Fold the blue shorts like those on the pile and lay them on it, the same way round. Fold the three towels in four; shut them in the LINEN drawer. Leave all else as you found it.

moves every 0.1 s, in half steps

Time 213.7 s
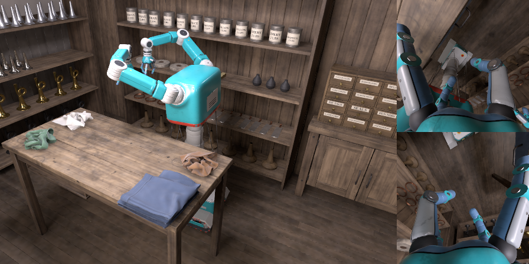C530 R413677777500600500400500506042t500472623i596500608m500528624r410500614e474620817 L389675716501600500416501554042t500528623i596500608m500472624r403500608e392631645

B511500498
B521500493
B529500493
B537500493
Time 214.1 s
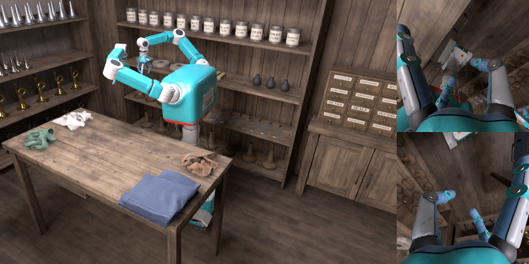C530 R403677781500600500400500506042t500472623i596500608m500528624r410500614e466620820 L380674720500600500416500554042t500528623i596500608m500472624r403500608e386631647

B544500493
B551499492
B558499493
B563499493
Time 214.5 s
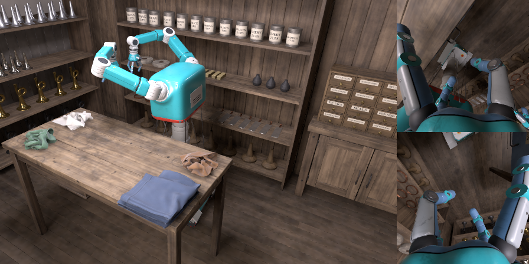C530 R382677789500600501400500506042t500472623i596500608m500528624r410500614e446620829 L359674729500600500416500554042t500528623i596500608m500472624r403500608e366631655

B566498493
B568498493
B570498495
B570498497
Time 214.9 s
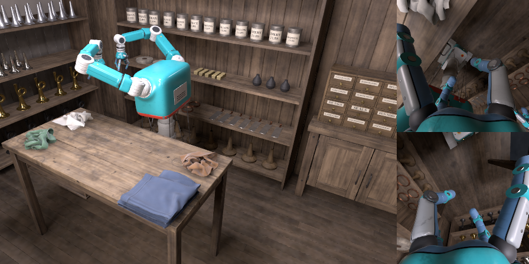C530 R356677802500600501400500507042t500472623i596500608m500528624r410500614e420620840 L332674741500600500416500555042t500528623i596500608m500472624r403500608e339631668

B568497498
B566497499
B563497502
B558497505
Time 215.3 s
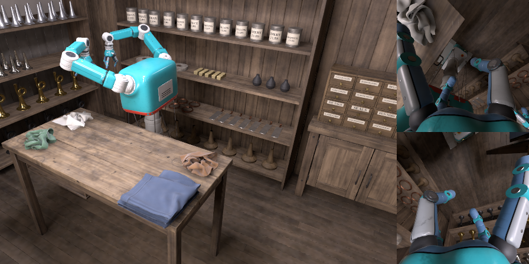C530 R331677814500600501400500508042t500472623i596500608m500528624r410500614e395620852 L307674754500600500417500556042t500528623i596500608m500472624r403500608e312631680

B551498506
B543498507
B536498507
B528498506
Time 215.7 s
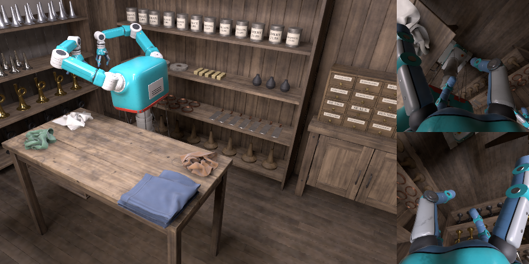C530 R315677821500600500400500508042t500472623i596500608m500528624r410500614e378620860 L291674761500600500417500556042t500528623i596500608m500472624r403500608e294631688

B519498506
B509498507
B503498508
B500499510
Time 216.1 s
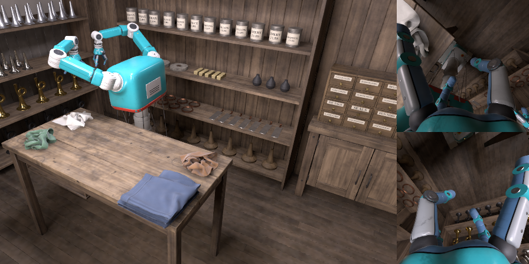C530 R311677822500600501400500506042t500472623i596500608m500528624r410500614e371620862 L287674761500600500416500555042t500528623i596500608m500472624r403500608e290631689

B499499516
B499499524
B500500531
R500496497 B500502538
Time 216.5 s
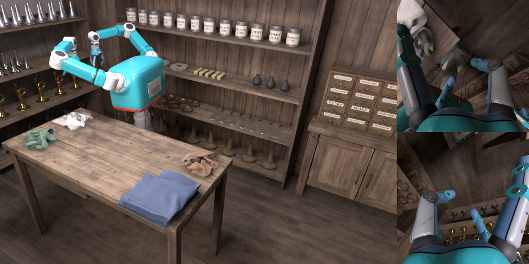C530 R306677815500600500400500499042t500472623i596500608m500528624r410500614e364620861 L287674753500600500412500548042t500528623i596500608m500472624r403500608e295631683

L500498497 B500503545
B500504551
B500506557
B500508563
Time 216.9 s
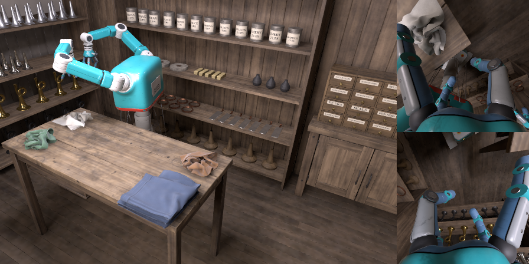C530 R297677801500600500402500483042t500472623i596500608m500528624r410500614e348620855 L288674736500600500406500533042t500528623i596500608m500472624r403500608e306631669

B500510568
R500498497 B501512572
B501515575
L500498497 B502518576
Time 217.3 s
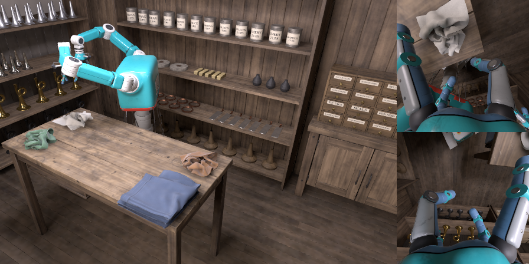C530 R288677779500600500408500462042t500472623i596500608m500528624r410500614e326620844 L294674714500600500401500512042t500528623i596500608m500472624r403500608e326631653

R500498500 B502521578
B503523579
L500498500 B503526576
B503529573
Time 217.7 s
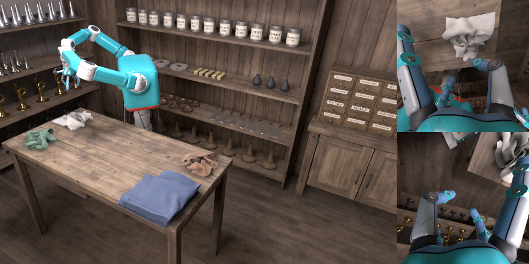C530 R282677751499600500421500439042t500472623i596500608m500528624r410500614e303620824 L305674690500600500401500486042t500528623i596500608m500472624r403500608e352631639

B503532570
B503535567
B503537561
B502540554
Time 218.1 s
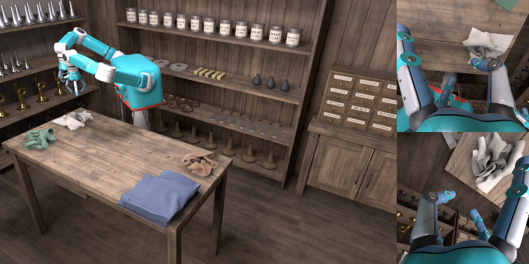C530 R283677723499600500439500421042t500472623i596500608m500528624r410500614e285620799 L321674670500600500408500461042t500528623i596500608m500472624r403500608e379631633

B501543548
B501546544
B501548541
B500551535
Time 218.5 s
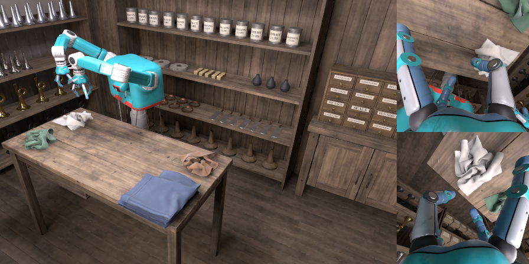C530 R288677702499600500455500411042t500472623i596500608m500528624r410500614e275620776 L335674657500600500417500444042t500528623i596500608m500472624r403500608e400631632

B499553528
B499555520
B499557515
L500498500 B498558508
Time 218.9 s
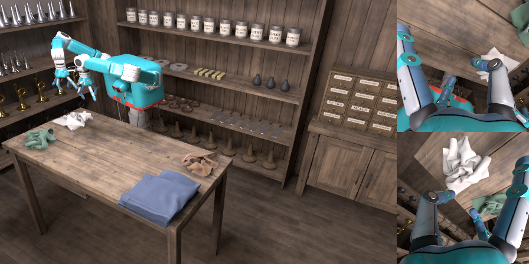C530 R292677690499600500466500406042t500472623i596500608m500528624r410500614e271620760 L344674650500600500424500435042t500528623i596500608m500472624r403500608e413631634

B497560500
R500496506 L500496506 B496560499
B497560502
B505560512
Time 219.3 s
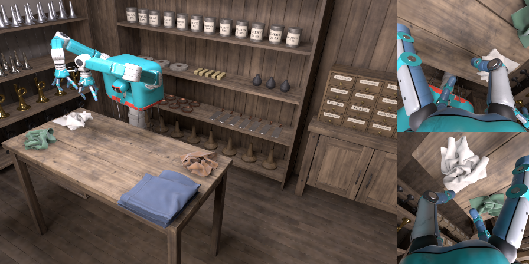C530 R294677688499600500468499405042t500472623i596500608m500528624r410500614e270620757 L346674649500600500426500433042t500528623i596500608m500472624r403500608e415631634

B518561517
B527561520
B526560517
B515561502
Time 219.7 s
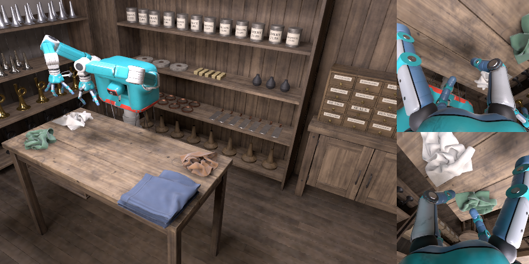C530 R293678666500600500479500402042t500472623i596500608m500528624r410500614e263620734 L349675634500600501434501425042t500528623i596500608m500472624r403500608e421631628

hold
hold
hold
hold
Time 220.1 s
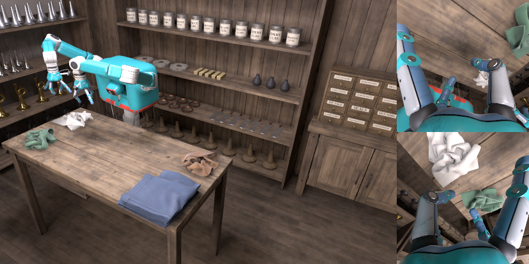C530 R289677673500600500473499404042t500472623i596500608m500528624r410500614e262620740 L343674637500600500429500430042t500528623i596500608m500472624r403500608e413631624

hold
hold
hold
R496498504
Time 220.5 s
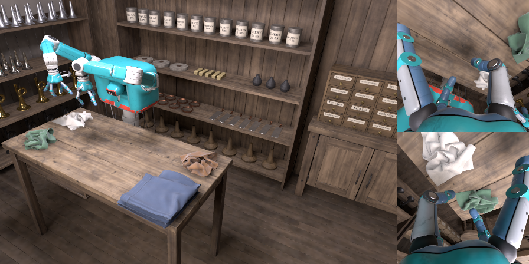C530 R290677670499600500474500403042t500472623i596500608m500528624r410500614e262620734 L345675635500600501430501429042t500528623i596500608m500472624r403500608e419631626

hold
R503496503m500498500r494500495 L503496503t500499500m500501500 B500500500
R501500499t500502500m500496499 L497502497500500503500
R489506500500502500500t500508497i498500502m500487495r496500497 L476512495497502503500
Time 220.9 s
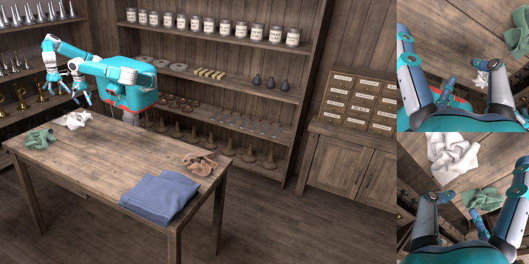C530 R287678672500600500472500404039t500473623i596500608m500526623r406500611e262620740 L340675635499600500428500430041t500527623i596500608m500473624r403500608e412631623

R486510505t500503499i500500501m500495498r497500497 L470512503493506507500
R493504510499504501500t500507497i498500502m500489496r501500500 L464516506491508511500
R477516511500508500500t500498502i501500499m500505503r498500498 L439526502491510514500
R464524512501510499500 L421534498490512515500
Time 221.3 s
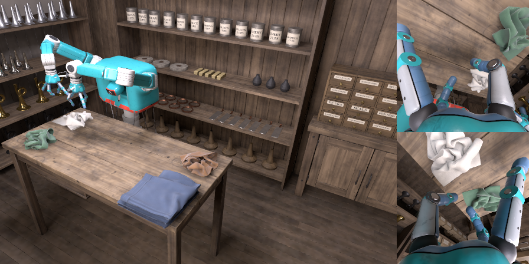C530 R283681673500600500468500405028t500478622i594500611m500519621r405500610e260622741 L330680636491599494424489435041t500527623i596500608m500473624r403500608e407633624

R468524513500508500500i503500497m500507503 L421536498487512515500
R471522516500508500500 L425534502485512517500
R471520516500508500500 L423534503487514518500
R468522513500508500500i502500498 L422534499488512517500
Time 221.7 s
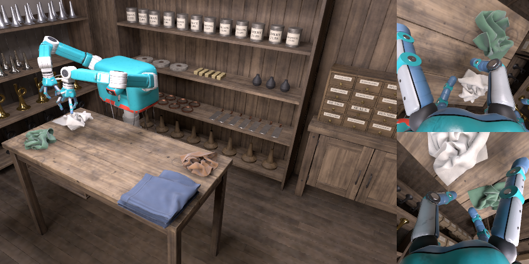C530 R277686676500600500462500407035t500476623i594500611m500524623r404500608e256625745 L313688635478597486421474445041t500527623i596500608m500473624r403500608e397638627

R470522512500508500500 L422536499488512517500
R470522512500508500500 L424534500487512518500
R471522513500508500500e490506515 L425536499488510514500
R471522513499508501500i502500498 L428542496493508510500
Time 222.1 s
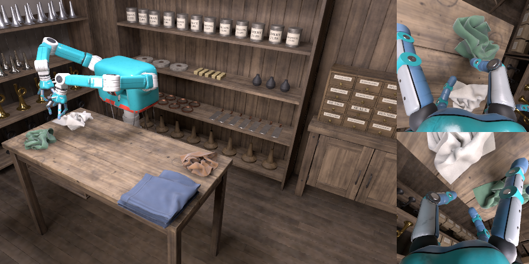C530 R270692679500600500456500410035t500476623i593500611m500524623r404500608e253627748 L296697635467592481420462453041t500527623i596500608m500473624r403500608e386644631

R468520513499508501500 L429546495496506507500
R468522513500508500500 L434550494
R471520510500508500500i502500498 L439548494
R476518512500506500500 L446544495
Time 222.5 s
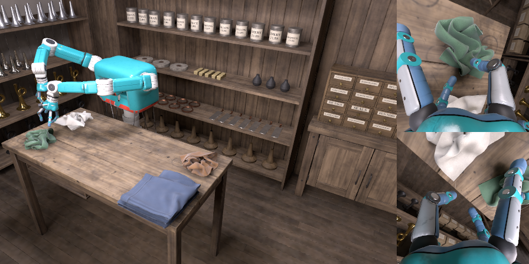C530 R263697681500600500451500413035t500476623i592500612m500524623r404500608e251630751 L281708633465592480420460455041t500527623i596500608m500473624r403500608e374654638

R481512509500506500500i502500498 L458532496
R486508508i502500498 L469522496
R493504504500502500500i502500498 L483512499
L494504500
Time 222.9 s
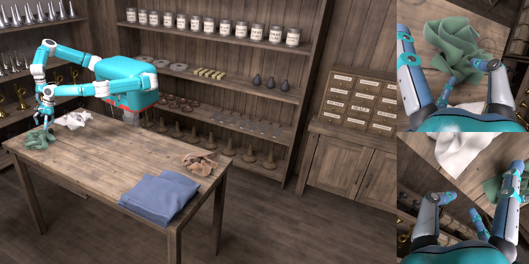C530 R260699682500600500449500414035t500476623i590500614m500524623r404500608e249631752 L275713632465592480420460455041t500527623i596500608m500473624r403500608e367659646

L500498500499500501500
Ri504500497
hold
hold
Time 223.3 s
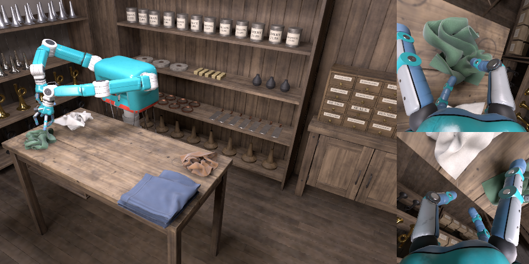C530 R260699682500600500449500414035t500476623i592500612m500524623r404500608e249631752 L275713632464591480420459455041t500527623i596500608m500473624r403500608e367659646

Ri503500497
R501496501i503500497 L500494503
Ri503500497
R500496503i502500498
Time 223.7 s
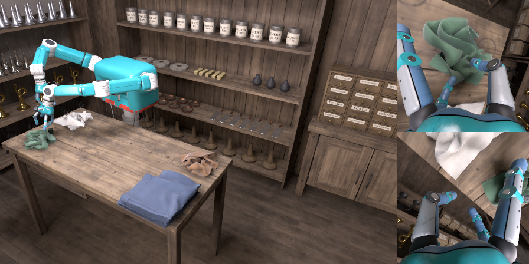C530 R260699682500600500449500414035t500476623i593500612m500524623r404500608e249631752 L275713632464591480420459455041t500527623i596500608m500473624r403500608e367659646

hold
hold
Ri502500498 L509498495501502499500
Ri502500498 L517500489502506496500
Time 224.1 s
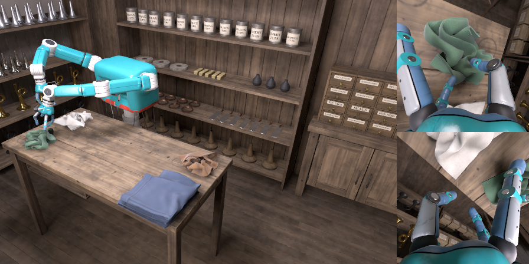C530 R260699682500600500449500414035t500476623i591500613m500524623r404500608e249631752 L276713631465592481420460456041t500527623i596500608m500473624r403500608e367659645

Ri502500498 L525502482502510493500
L529504478503512492500
L532508476503512492500
Ri504500497 L528516480503510492500
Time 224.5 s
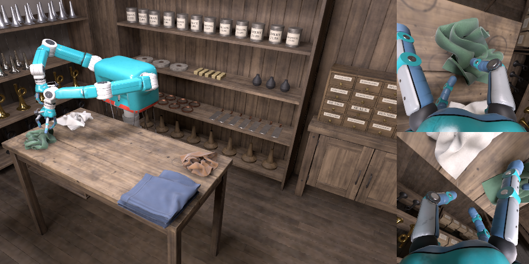C530 R260699682500600500449500414035t500476623i590500614m500524623r404500608e249631752 L282715626469594485414466463041t500527623i596500608m500473624r403500608e371660641

L516526488502506496500
L507534496501502499500
Ri503500497 L501538499
Ri503500497 L500538500
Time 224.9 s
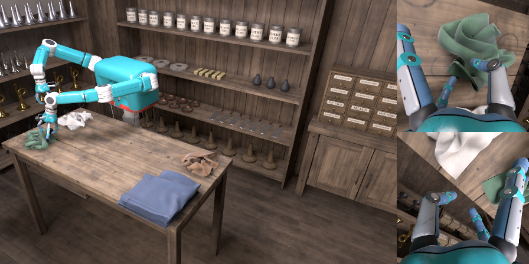C530 R260699682500600500449500414035t500476623i593500611m500524623r404500608e249631752 L283723625470595487413468464041t500527623i596500608m500473624r403500608e371664640

Ri503500497 L500532500
Ri502500498 L501522501
L501508501
L501500501
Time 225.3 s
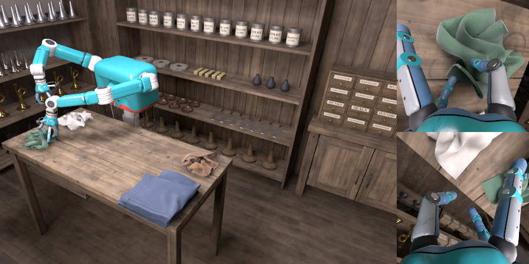C530 R260699682500600500449500414035t500476623i592500612m500524623r404500608e249631752 L283727625470595487413467464041t500527623i596500608m500473624r403500608e371667640

Ri502500498
Ri504500496
Lt500495500m500505500
Lm500506500
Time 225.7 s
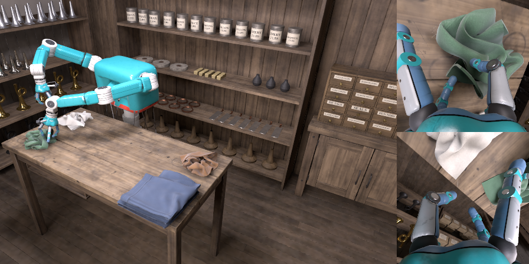C530 R260699682500600500449500414035t500476623i592500612m500524623r404500608e249631752 L283727625470595487413467464037t500525623i596500608m500475624r403500608e371667640

Lt500495500m500506500
Lt500495500m500506500
Lt500495500m500506500
Lt500495500m500506500
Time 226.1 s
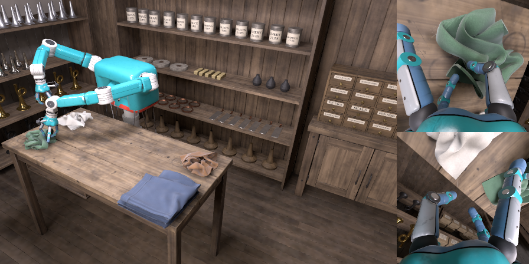C530 R260699682500600500449500414035t500476623i592500612m500524623r404500608e249631752 L283727625470595487413467464024t500519623i596500608m500481624r403500608e371667640

Lt500495500m500506500
Lt500495500m500506500
Lt500495500m500507500
Lt500495500m500507499
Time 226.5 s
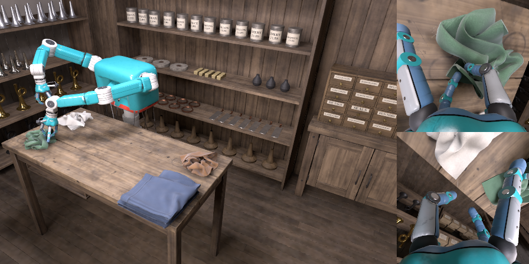C530 R260699682500600500449500414035t500476623i592500612m500524623r404500608e249631752 L283727625470595487413467464011t500513623i596500608m500488624r403500608e371667640

Lt500495500m500507499
Lt500495500m500507499
Lt500495500m500506500
Lt500494500m500507502
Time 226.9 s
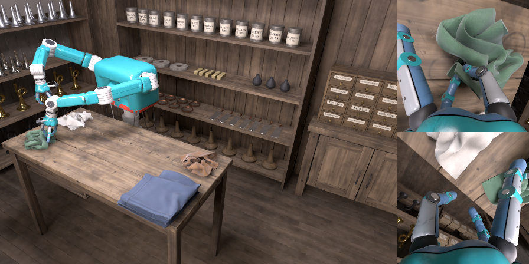C530 R260699682500600500449500414035t500476623i592500612m500524623r404500608e249631752 L283727625470595487413467464003t500509625i596500608m500493625r403500608e371667640

Lt500493499m500508501
Lt500491498m500509499
Lt500494497
Lt500484490i498500502m500526486r502500501
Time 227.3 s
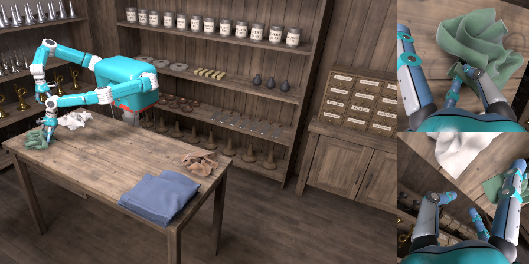C530 R260699682500600500449500414035t500476623i592500612m500524623r404500608e249631752 L283727625470595487413467464002t500508626i596500608m500493628r403500608e371667640

Lt500474482i495500504m500540472r504500504
Lt500468475m500547459r505500504
Li495500504r505500504
Li495500504r505500504
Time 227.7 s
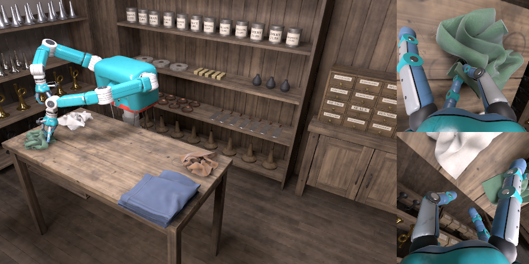C530 R260699682500600500449500414035t500476623i592500612m500524623r404500608e249631752 L283727625470595487413467464000t500508626i591500613m500495628r409500613e371667640

Li495500504r505500504
Li494500504r506500504
Li494500504r506500504
R503498500 Li494500504r506500504
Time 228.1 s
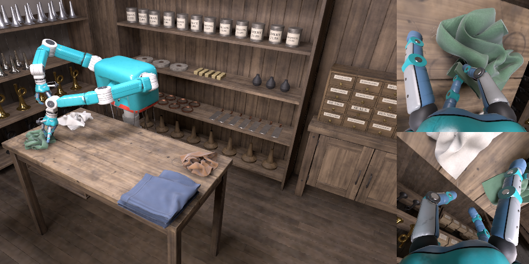C530 R260699682500600500449500414035t500476623i592500612m500524623r404500608e249631752 L283727625470595487413467464000t500508626i585500617m500495628r415500617e371667640

R503502494 L503496500i494500503r506500503
R503508489500498500500 L506494500
R502516479 L507492499i497500502
R502524473500498500500 L510488499501498499500i496500502r504500502
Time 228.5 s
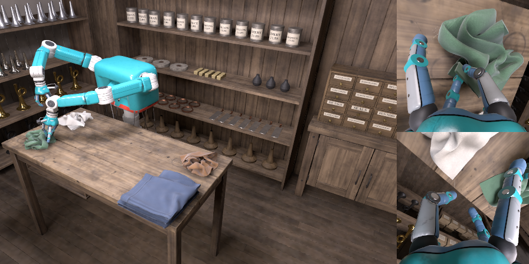C530 R261702678500600500450500413035t500476623i592500612m500524623r404500608e250633749 L284727625470595487413468464000t500508626i580500620m500495628r421500620e372667640

R504530466499496501500 L511488498r504500502
R504532461499496501500 L513486499501498499500i499500501
R504534458500496500500 L513486499501496499500i499500500
R503534459500496500500e516522452 L511486498501496499500
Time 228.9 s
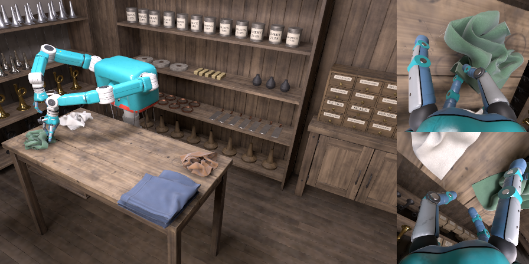C530 R261710669500600500452500412035t500476623i592500612m500524623r404500608e252638740 L287724624472595488413469461000t500508626i577500622m500495628r424500622e374665638

R504536461500496500500 L513486499503498497500i501500499
R505534462499496501500 L514486498503498497500i499500500
R507538466499496501500 L514486498501498499500
R507540469 L513488499501498499500
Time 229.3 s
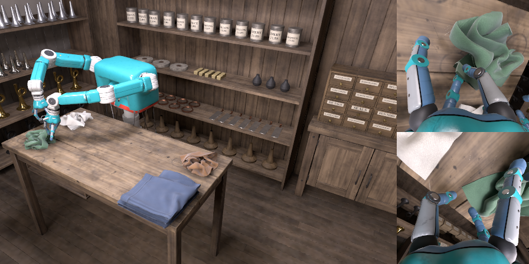C530 R262719661500600500455500411035t500476623i592500612m500524623r404500608e255643731 L290722623473596489413471459000t500508626i576500622m500495628r424500622e376663636

R506540475 L511488498501496499500
R506534480 L510490499
R505526487 L508492500
R504518493 L506492500
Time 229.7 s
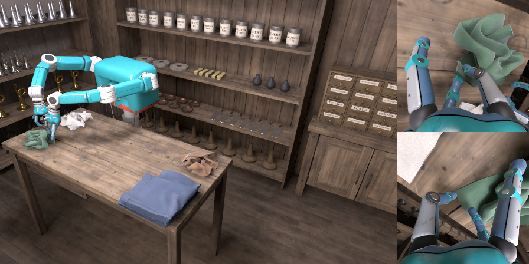C530 R263726657500600500455500411035t500476623i592500612m500524623r404500608e257649726 L291721623474596489414472458000t500508626i576500622m500495628r424500622e377662634

R503508497 L504494502501500499500
hold
L501498501
hold
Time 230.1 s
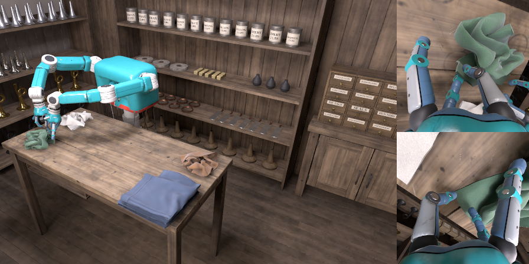C530 R263727657500600500455500411035t500476623i592500612m500524623r404500608e257651726 L292721623475596490414473458000t500508626i576500622m500495628r424500622e377662634

hold
hold
R501512501496498501500
R503530503491498503500e496508501
